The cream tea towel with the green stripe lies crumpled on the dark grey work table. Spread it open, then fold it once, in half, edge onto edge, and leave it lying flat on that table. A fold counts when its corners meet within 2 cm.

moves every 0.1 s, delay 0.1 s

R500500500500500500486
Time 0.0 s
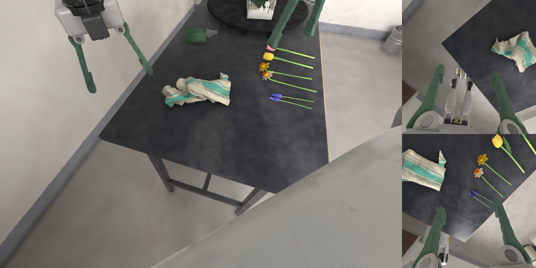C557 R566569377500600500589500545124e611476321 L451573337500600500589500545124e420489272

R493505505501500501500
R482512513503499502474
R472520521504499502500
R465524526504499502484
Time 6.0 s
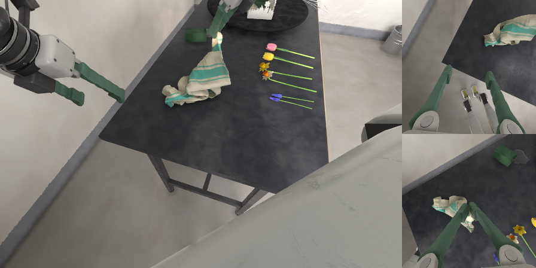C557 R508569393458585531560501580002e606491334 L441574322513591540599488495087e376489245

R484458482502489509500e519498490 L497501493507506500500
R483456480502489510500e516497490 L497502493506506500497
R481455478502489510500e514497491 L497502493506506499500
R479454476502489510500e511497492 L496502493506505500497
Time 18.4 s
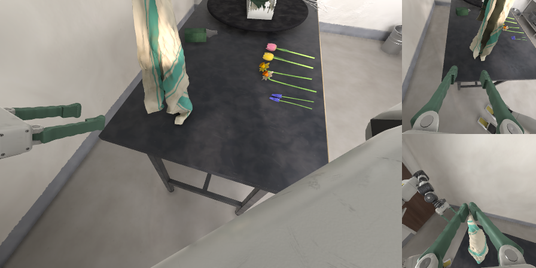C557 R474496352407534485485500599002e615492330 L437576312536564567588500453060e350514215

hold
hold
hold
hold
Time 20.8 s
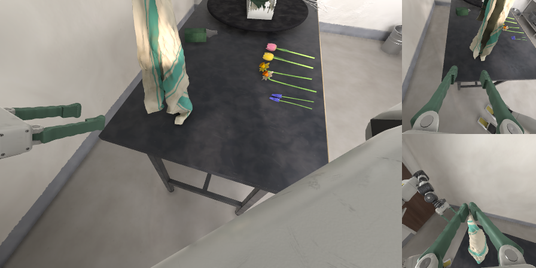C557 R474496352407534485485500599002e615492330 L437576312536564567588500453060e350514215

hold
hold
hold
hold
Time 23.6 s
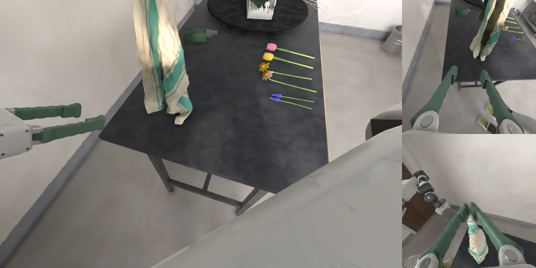C557 R474496352407534485485500599002e615492330 L437576312536564567588500453060e350514215

hold
hold
hold
hold
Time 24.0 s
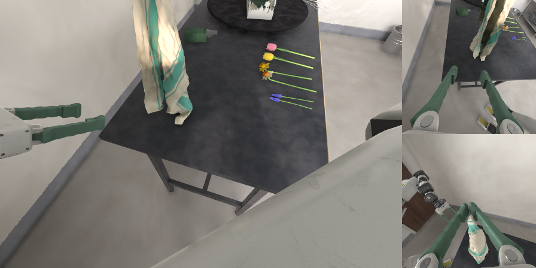C557 R474496352407534485485500599002e615492330 L437576312536564567588500453060e350514215

hold
hold
hold
hold
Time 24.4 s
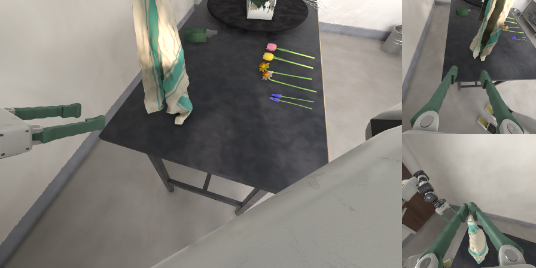C557 R474496352407534485485500599002e615492330 L437576312536564567588500453060e350514215

hold
hold
hold
hold
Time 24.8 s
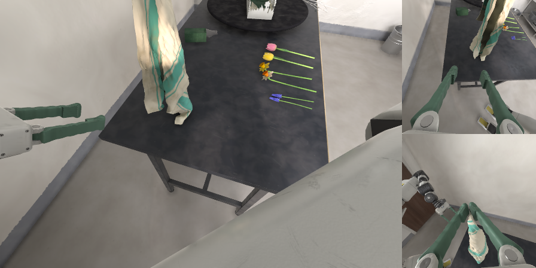C557 R474496352407534485485500599002e615492330 L437576312536564567588500453060e350514215

hold
hold
hold
hold
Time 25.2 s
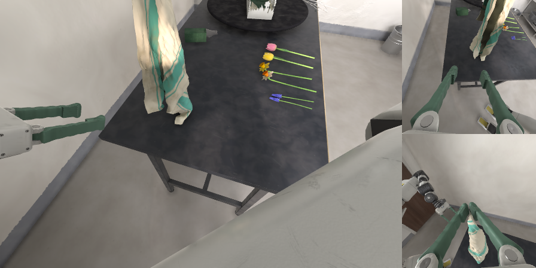C557 R474496352407534485485500599002e615492330 L437576312536564567588500453060e350514215

hold
hold
hold
hold
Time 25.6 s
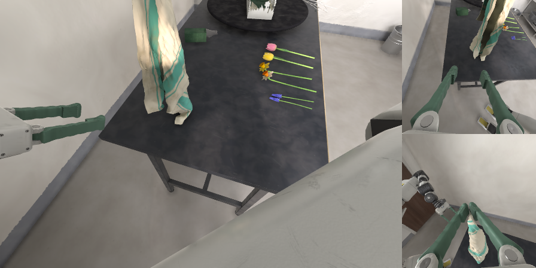C557 R474496352407534485485500599002e615492330 L437576312536564567588500453060e350514215

hold
hold
hold
hold
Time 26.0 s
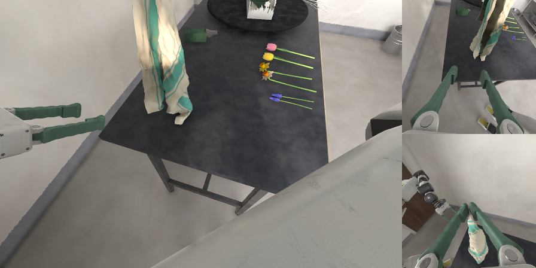C557 R474496352407534485485500599002e615492330 L437576312536564567588500453060e350514215

hold
hold
hold
hold
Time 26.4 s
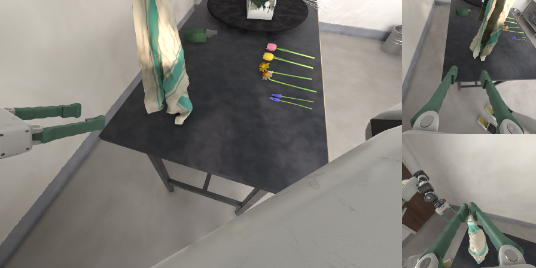C557 R474496352407534485485500599002e615492330 L437576312536564567588500453060e350514215

hold
hold
hold
hold
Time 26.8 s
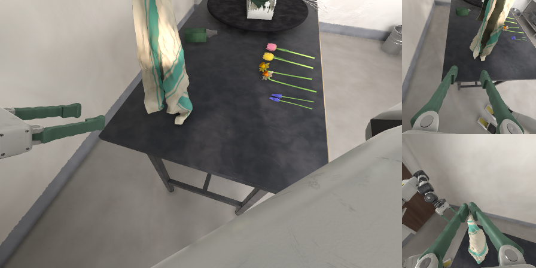C557 R474496352407534485485500599002e615492330 L437576312536564567588500453060e350514215

hold
hold
hold
hold
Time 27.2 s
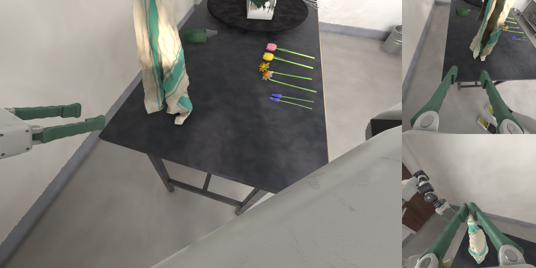C557 R474496352407534485485500599002e615492330 L437576312536564567588500453060e350514215

hold
hold
hold
hold
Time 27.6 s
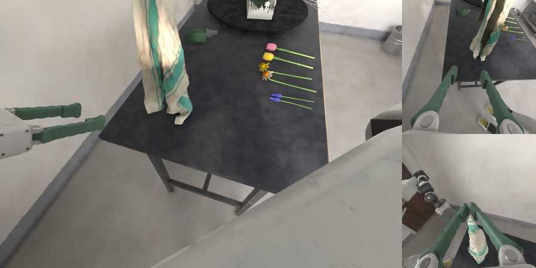C557 R474496352407534485485500599002e615492330 L437576312536564567588500453060e350514215

hold
hold
hold
hold
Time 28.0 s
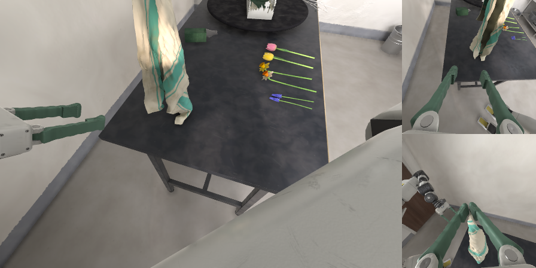C557 R474496352407534485485500599002e615492330 L437576312536564567588500453060e350514215

hold
hold
hold
hold
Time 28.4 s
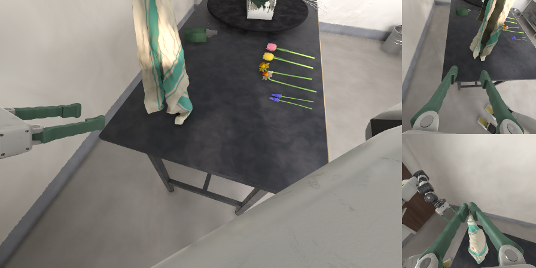C557 R474496352407534485485500599002e615492330 L437576312536564567588500453060e350514215

hold
L501501502500501500500
L507507509501507500500
L514514518502514499497
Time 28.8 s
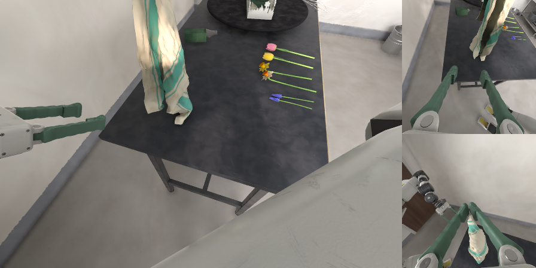C557 R474496352407534485485500599002e615492330 L438577312537564567587500451060e350514215

L520521526502518498500e503521522
L522524531502519497500e509520530
Re499503502 L525525532502519497500
L526525531503518497500
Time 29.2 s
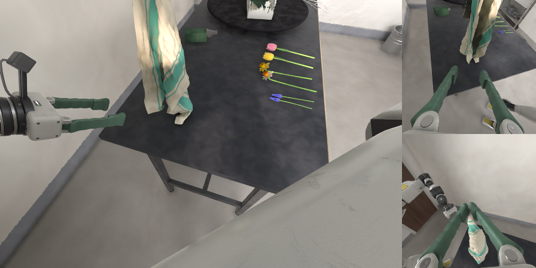C557 R474496352407534485485500599002e615492330 L446586324555561556572499431057e352522224

L525525526503518498500
L523520522503517498500
L522518516502510499500e517511528
L521517513e514509521
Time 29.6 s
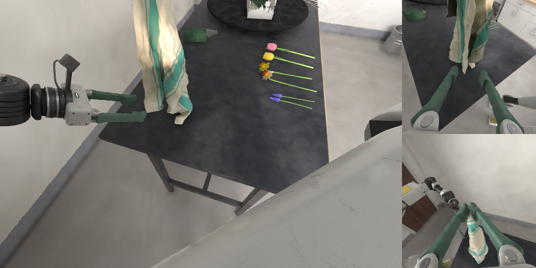C557 R475496352407534486485500599002e615492330 L457595334570558542552500415057e359530239

L520515511500500500500e513509518
L517514510e512510516
L513511508e509508511
L508508505e506505507
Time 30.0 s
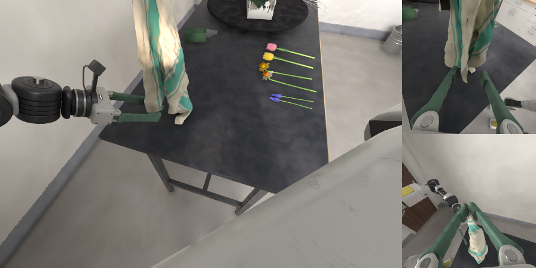C557 R474496352407534485485500599002e615492330 L465602339570558541551500414057e365535249

L504503502
L501501501
hold
L500500500500500500471
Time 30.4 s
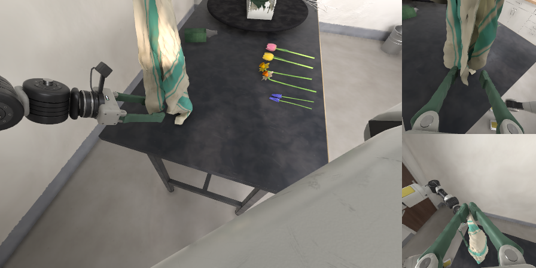C557 R474497352407534485485500599002e615492330 L466603340570558542551500414057e366536250

hold
hold
hold
hold
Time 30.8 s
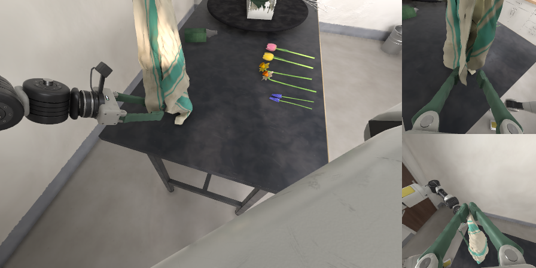C557 R474496352407534485485500599002e615492330 L466603340570558542551500414029e366536250

hold
L500500500500500500472
hold
hold
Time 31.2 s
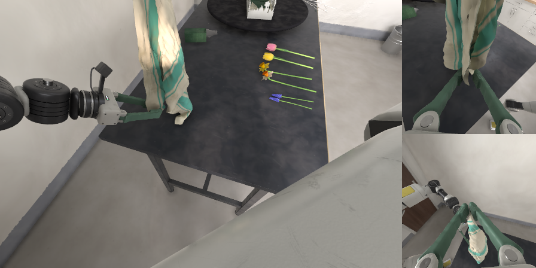C557 R474496352407534485485500599002e615492330 L466603340570558542551500414014e366536250

hold
hold
hold
hold
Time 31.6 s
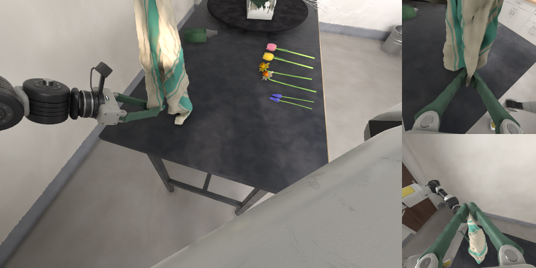C557 R474496352407534485485500599002e615492330 L466603340570558542551500414001e366536250

hold
hold
hold
hold
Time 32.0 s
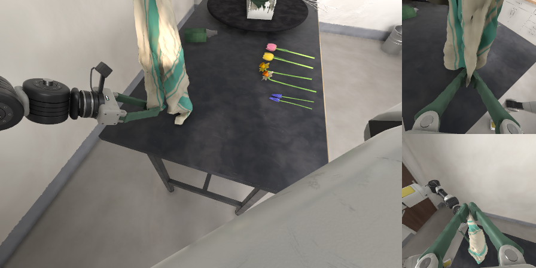C557 R474496352407534485485500599002e615492330 L466603340570558542551500414001e366536250

hold
hold
hold
hold
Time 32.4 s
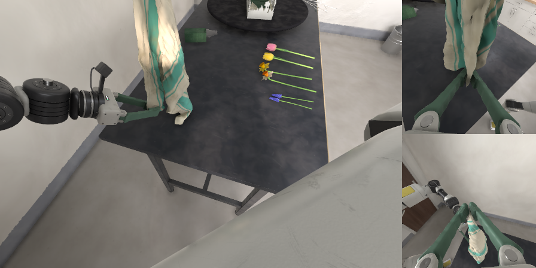C557 R474496352407534485485500599002e615492330 L466603340570558542551500414001e366536250

hold
R510498501500501500500 L498490494499501504500
R522497501499502499500 L497479488497502508500
R533495501499502498500 L496470482496503510500
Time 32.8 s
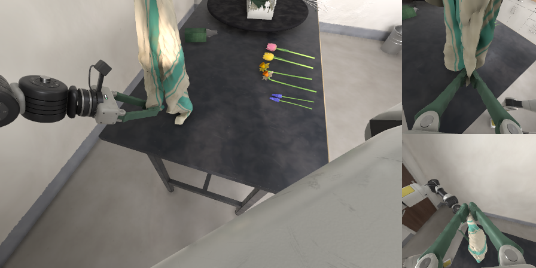C557 R477496353407534486486500599002e617493329 L466600338569560541551501414001e367534250

R539494502499502498500 L496467479496503510500e501457495
R541494503499502498500 L494463478496503509500e502454493
R542494503499502498500 L495461477495503509500
R543494502499502498500 L496460477495503509500
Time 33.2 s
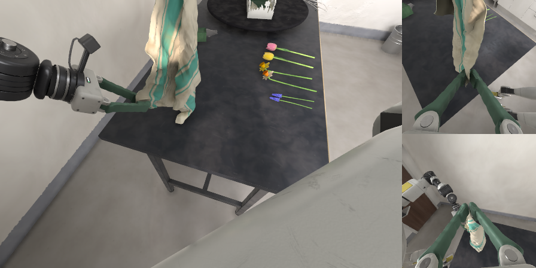C557 R496493354407536489489502599002e629496322 L463583328560572534547503412001e366512247

R544496502499502498500 L498462476495503510500
R543496500499503498500 L500464478496503510500
R541498499499503498500 L503467481496503510500e517460497
R539502498499504497500 L505472483495503509500e519463499
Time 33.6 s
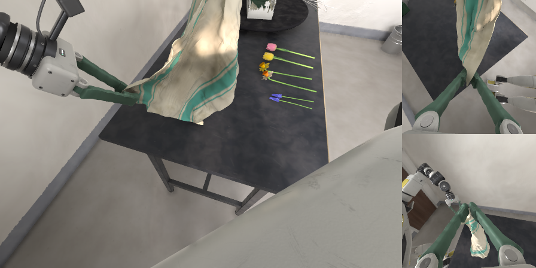C557 R512492354408538492493504600002e637500317 L462570320551581529544504410001e369500245

R538507498498505496500 L506475485495503509500
R538514496498506496500 L506476486496503508500
R537521495498506496500 L507477486497503508500
R537525494498506496500 L507478486497503508500
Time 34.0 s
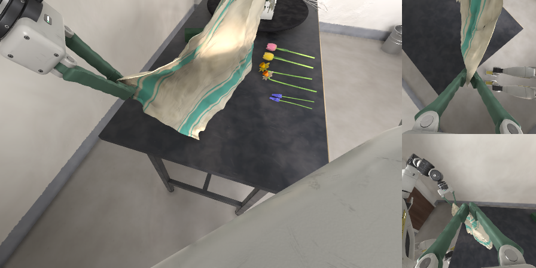C557 R528496353409541499501506600002e645507310 L465559314542588522540504408001e377485244

R537529493497506495500 L507479486496503509500
R536532492497506495500 L507481486496502509500e522482505
R534533492497506495500 L507482487496502508500e520489509
R531532490498505496500 L506484487496503508500e521490509
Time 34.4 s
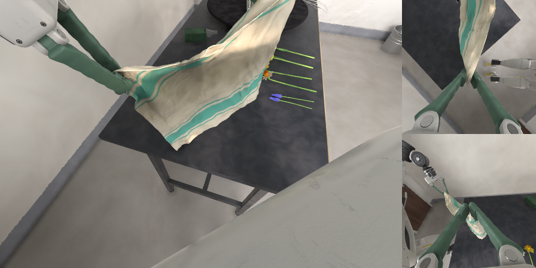C557 R544509350411546506511510599002e652520304 L468550308531594516536504407001e386476245

R529531488498505496500 L505485487496503508500e524485505
R529533486497506495500 L507487487497502508500
R528533484497506495500e506529486 L508487487498501506500
R521527486498504496500e506522483 L506491489498501504500
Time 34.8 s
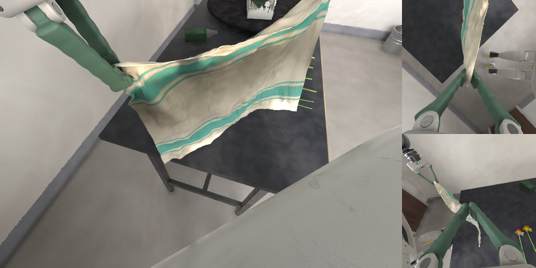C557 R558524343415551512522512597002e656539298 L471543301520597510532503405001e397468246

R514520490499503497500e507511484 L504494492498501503500
R509516493499502497500e506507483 L502496495499501502500
R510516493498502498500e506507483 L502496496499501502500
R511516492498503498500e505509484 L503496495499501502500
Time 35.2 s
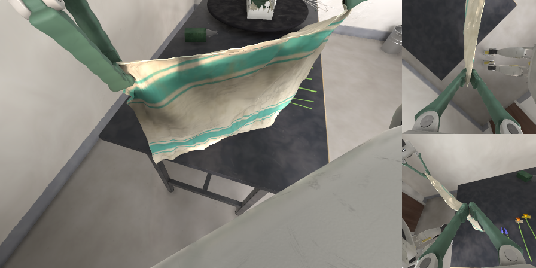C557 R563531340417554515526513596002e659543292 L472541299517598508531503405001e401466246

R512515492499504498500e506507482 L505495495499501503500
R510516492498505497500e506505480 L504497494498501504500
R506509495
L500499499
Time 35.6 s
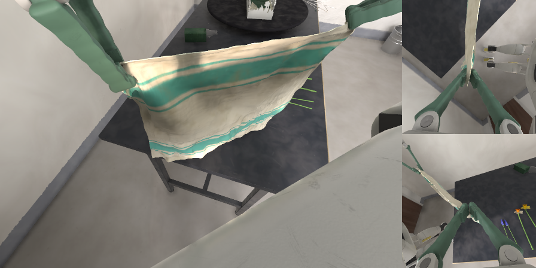C557 R567538337420557518532514594002e661546285 L474540297513599506530502405001e405463246

hold
hold
hold
hold
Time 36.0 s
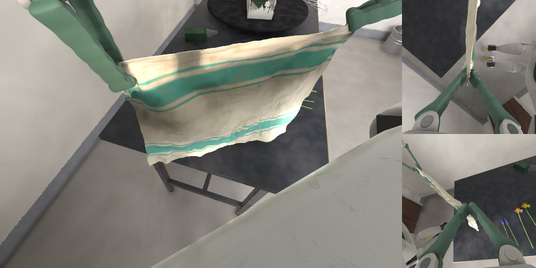C557 R568538337420557518532515594002e661546284 L474540297513599506530502405001e406463245

L500500500
R500501500
hold
R500500500
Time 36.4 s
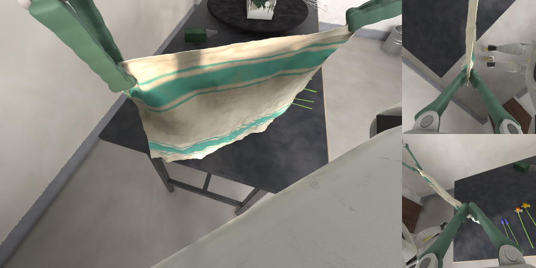C557 R568538336420557518532515594002e661546284 L474540297513599506530502405001e406463245

hold
hold
hold
hold
